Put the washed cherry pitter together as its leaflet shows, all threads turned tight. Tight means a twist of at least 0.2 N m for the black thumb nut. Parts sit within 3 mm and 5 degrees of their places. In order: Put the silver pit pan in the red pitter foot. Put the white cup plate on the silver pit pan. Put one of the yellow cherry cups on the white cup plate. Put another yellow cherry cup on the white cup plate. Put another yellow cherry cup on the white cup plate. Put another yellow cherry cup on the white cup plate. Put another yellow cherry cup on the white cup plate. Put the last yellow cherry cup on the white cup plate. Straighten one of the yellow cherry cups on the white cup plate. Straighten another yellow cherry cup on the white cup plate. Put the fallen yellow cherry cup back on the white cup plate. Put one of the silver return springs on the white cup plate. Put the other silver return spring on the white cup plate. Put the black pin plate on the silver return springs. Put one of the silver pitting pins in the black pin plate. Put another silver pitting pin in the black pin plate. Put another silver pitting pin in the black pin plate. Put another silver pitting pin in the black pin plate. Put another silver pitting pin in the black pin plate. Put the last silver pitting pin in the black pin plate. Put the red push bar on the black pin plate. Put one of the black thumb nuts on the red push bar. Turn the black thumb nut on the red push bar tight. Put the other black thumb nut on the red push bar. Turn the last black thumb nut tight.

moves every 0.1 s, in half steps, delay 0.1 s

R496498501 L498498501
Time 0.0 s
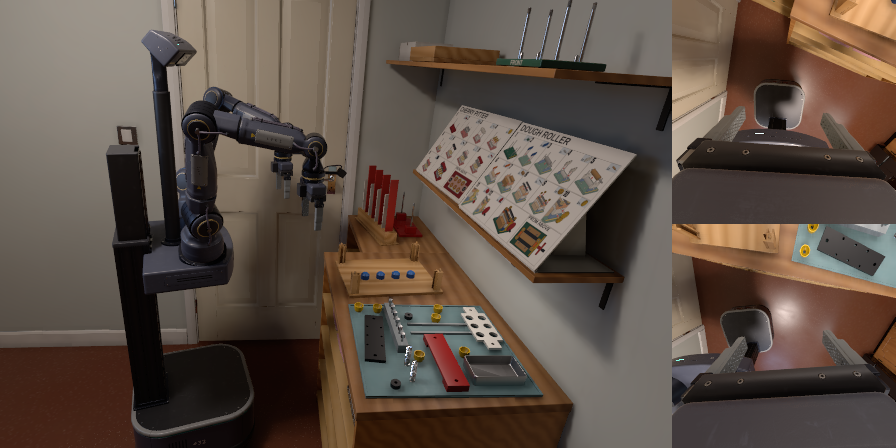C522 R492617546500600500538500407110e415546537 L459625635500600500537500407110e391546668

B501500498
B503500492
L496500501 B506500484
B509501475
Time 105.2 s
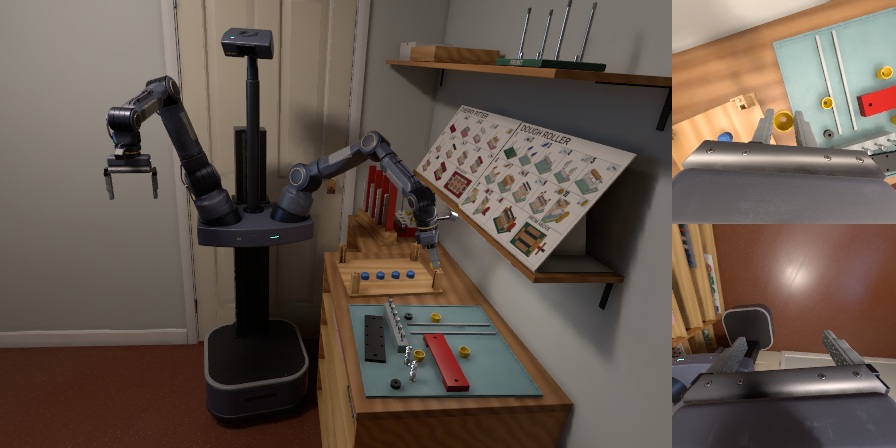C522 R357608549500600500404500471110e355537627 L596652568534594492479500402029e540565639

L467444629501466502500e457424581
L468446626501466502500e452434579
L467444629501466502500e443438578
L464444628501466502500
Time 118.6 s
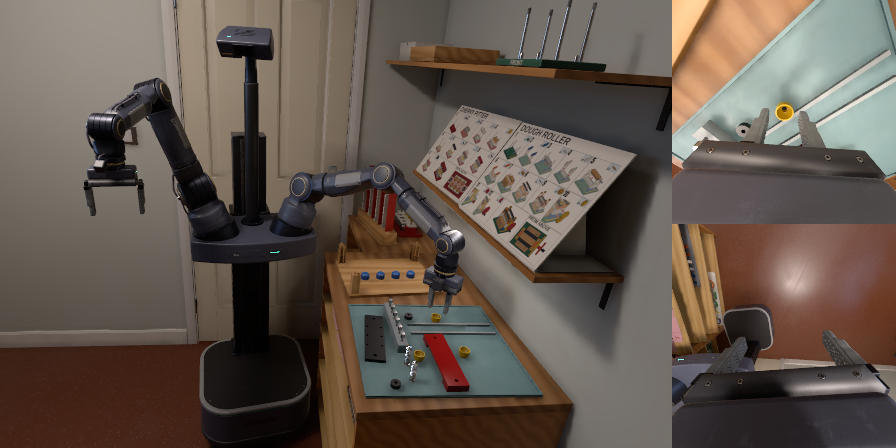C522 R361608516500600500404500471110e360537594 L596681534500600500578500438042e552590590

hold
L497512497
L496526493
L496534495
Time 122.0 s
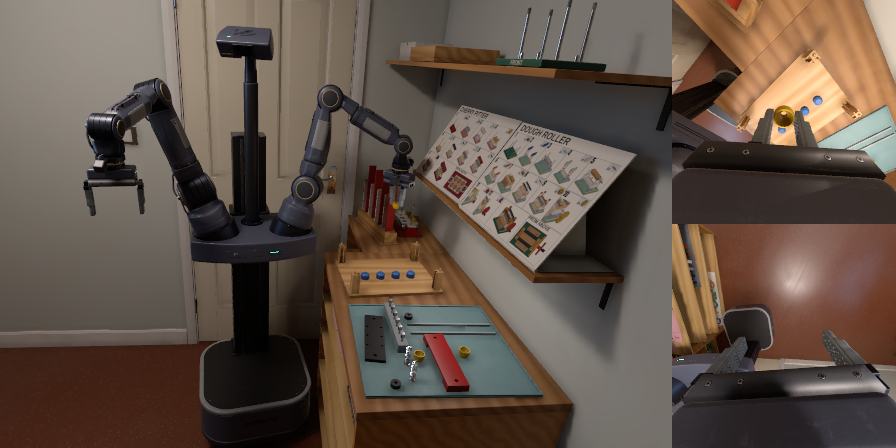C522 R361608516500600500404500471110e360537593 L569625638500600500578500438029e498534642

L495434620
L497436619e496498487
L498436616502500499500
L498438616
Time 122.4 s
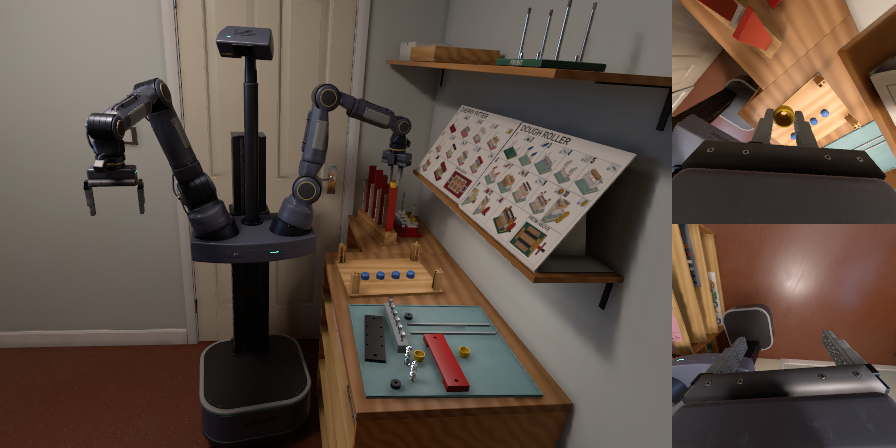C522 R361608516500600500404500471110e360537593 L569611663500600500579500438029e496533640

L500444603
L500458578
L500472551
L500488525
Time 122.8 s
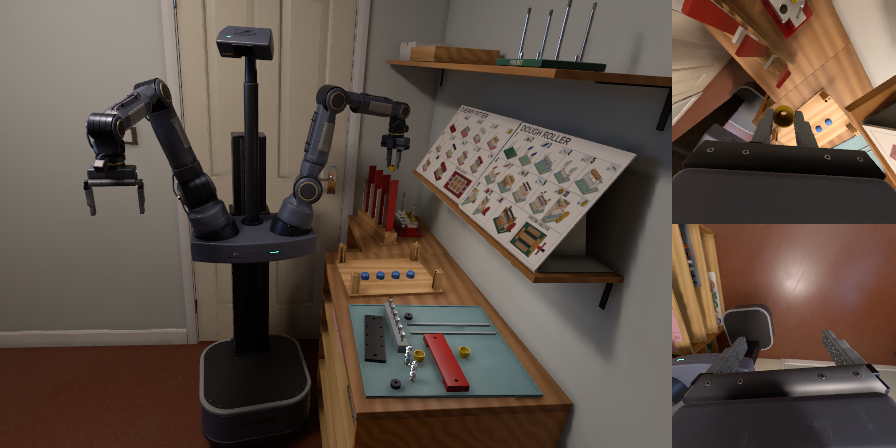C522 R361608516500600500404500471110e360537593 L569602680500600500579500438029e502534640

hold
hold
hold
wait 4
L498500501 B496501500
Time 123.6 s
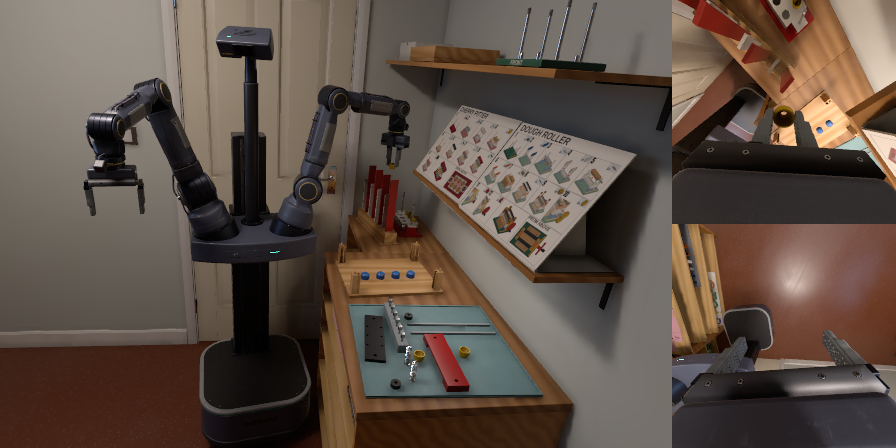C522 R361608516500600500404500471110e360537593 L569602681500600500579500438029e503534640

B485503500
B470505501
L499502509497500499500 B456507501
B446509502
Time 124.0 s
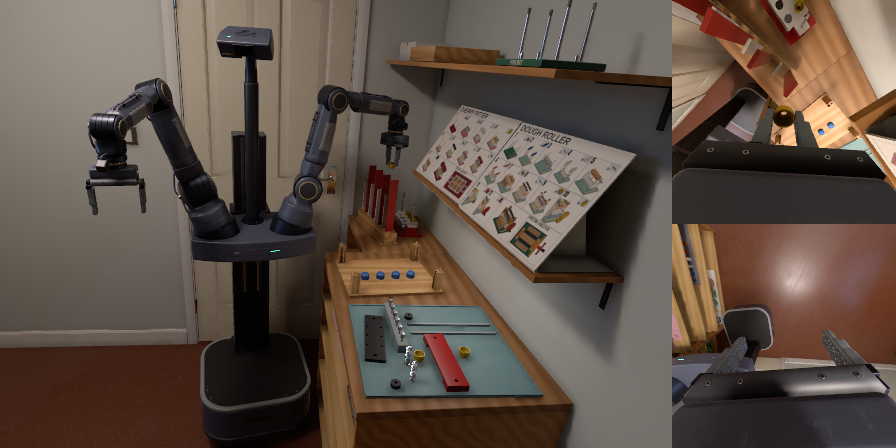C522 R361609521500600500404500471110e359537600 L568602686500600501579500438029e502534646

B445510502
B448509502
B459507501
B472505500
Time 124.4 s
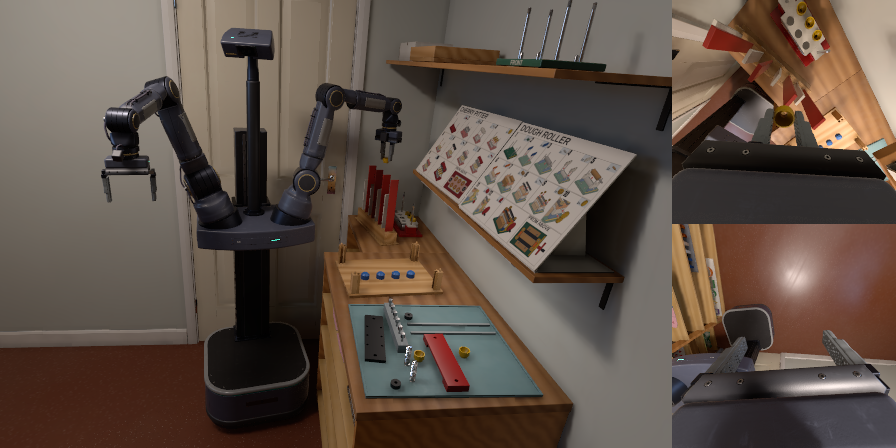C522 R358608548500600500404500471110e356537626 L565602713501600499579499439029e499534673

B489502500
hold
hold
hold
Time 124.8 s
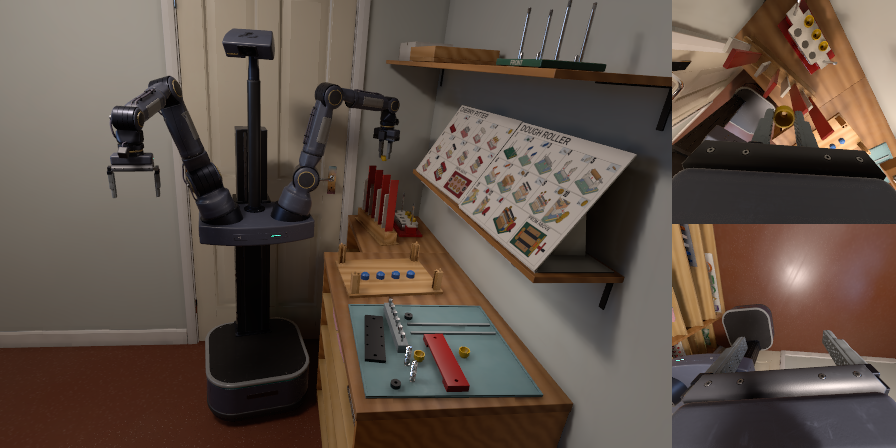C522 R358609551500600500404500471110e356537629 L564602717501600500579499439029e498534676

L498498507500500500500
hold
hold
hold
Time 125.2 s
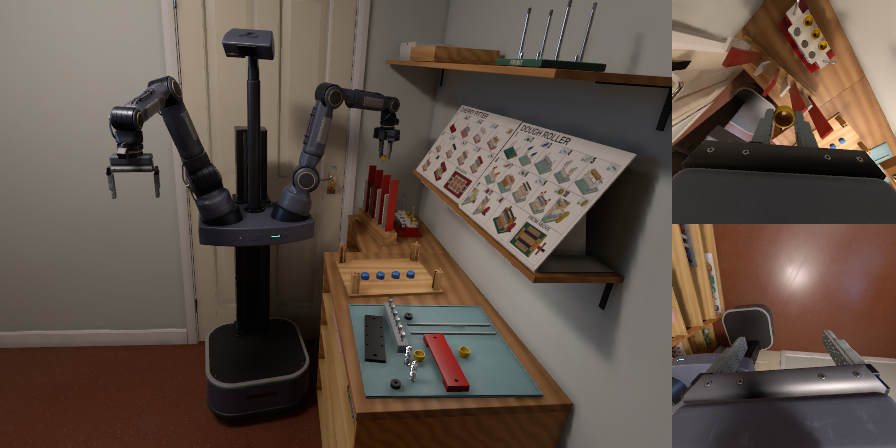C522 R358608552500600500404500471110e356537629 L564602718501600500579499438029e498534676

L512508504
L530520509
L554542516
L573564522
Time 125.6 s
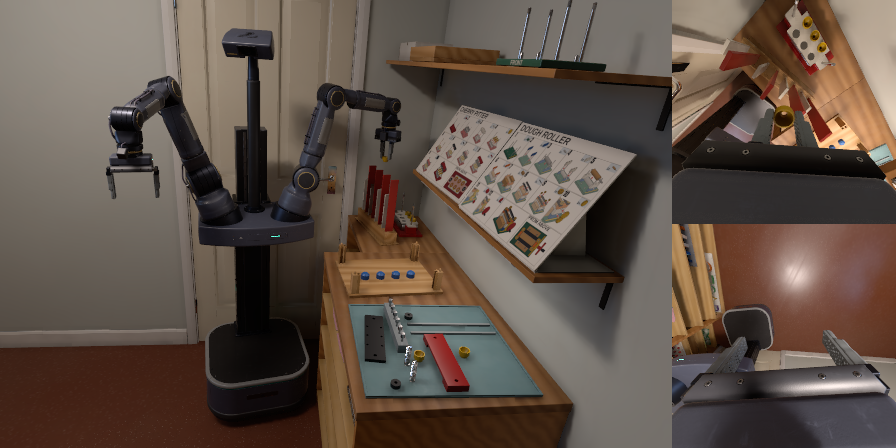C522 R358608552500600500404500471110e356537629 L567604718501600500579499439029e502535676

L581584530
L581594536
L573594541
L563594544
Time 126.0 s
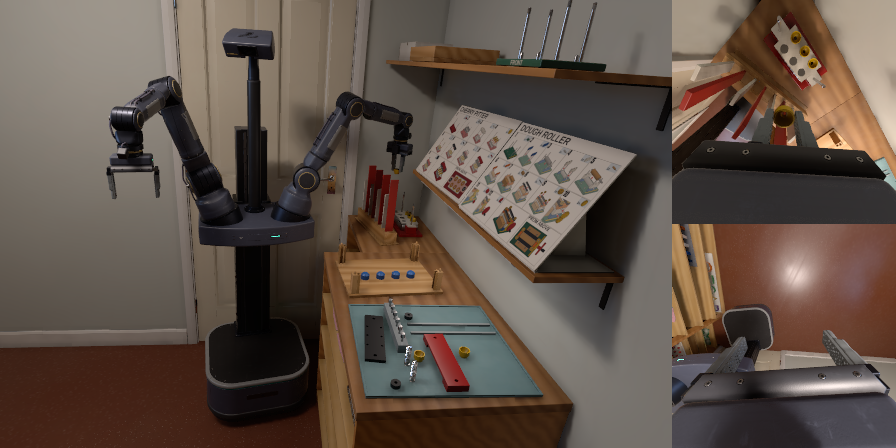C522 R358608552500600500404500471110e356537629 L585623725500600500579500438029e527548679

L547586535
L529578524
L515572512
L504568505
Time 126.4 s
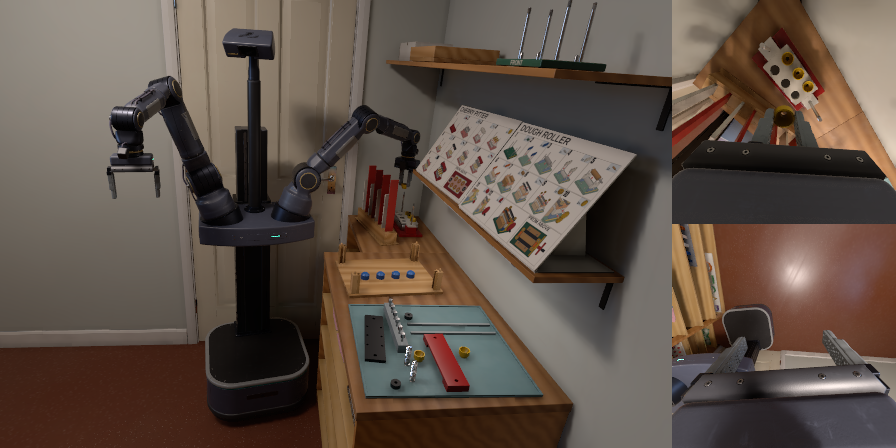C522 R358608552500600500404500471110e356537629 L594639731500600500579500439029e537556683

L499566503
L498566501
L498568501
L498568501
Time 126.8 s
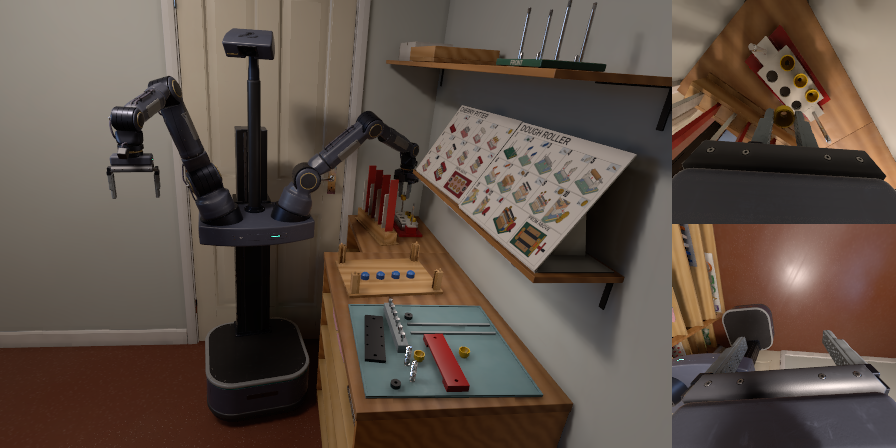C522 R358608552500600500404500471110e356537629 L595655732501600500579499439029e543563685

L500566500
L499564498
L498552501
L498538501
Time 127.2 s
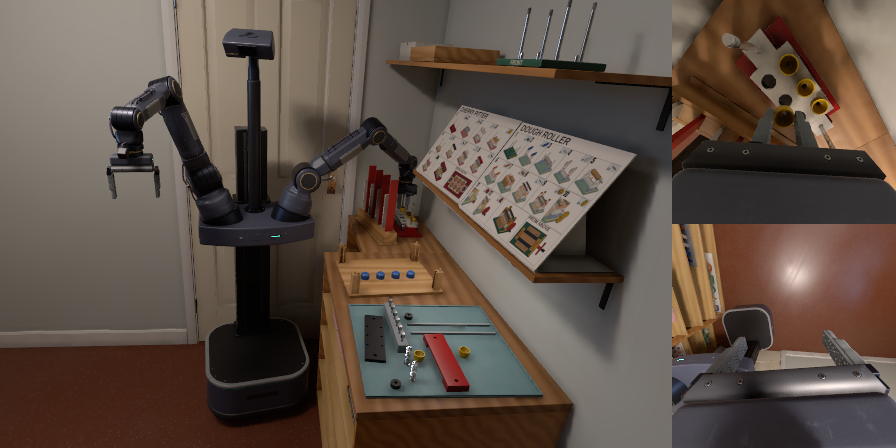C522 R358608552500600500404500471110e356537629 L595670732501600500579499439029e547569686

L498522501
hold
hold
hold
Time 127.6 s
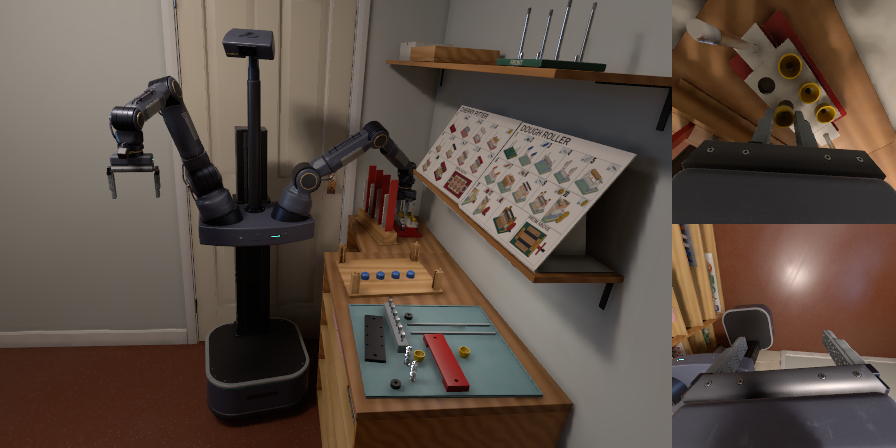C522 R358608552500600500404500471110e356537629 L595674732501600500579499439029e548571687

hold
hold
L497498499
hold
hold
L498498501
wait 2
L504498505500502500500
L509498508502502499500
L508502506
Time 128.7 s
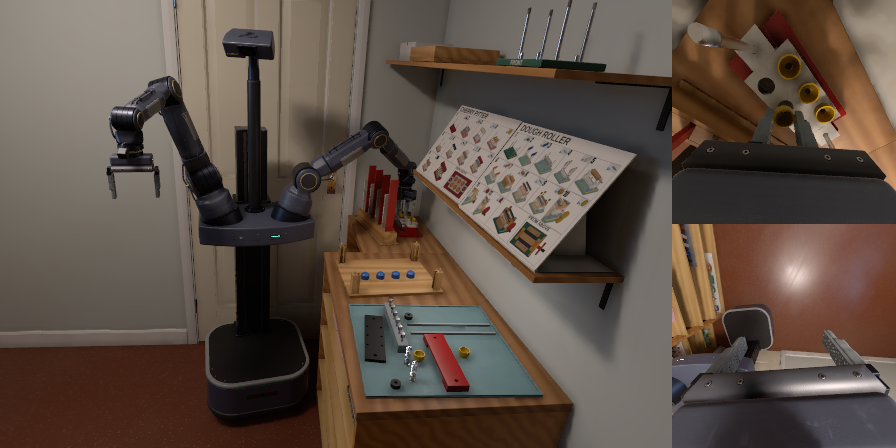C522 R358608552500600500404500471110e356537629 L595674732501600500578500438029e548572687

L503504501
L498510501
L497514499
L498514501
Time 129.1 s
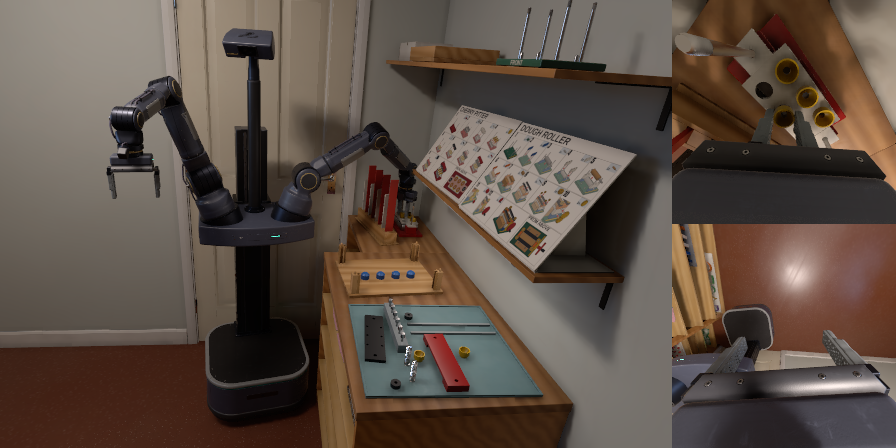C522 R358608552500600500404500471110e356537629 L596676732501600501578500438029e549573687

L498510501
L498504501
hold
hold
L498498501500500500510
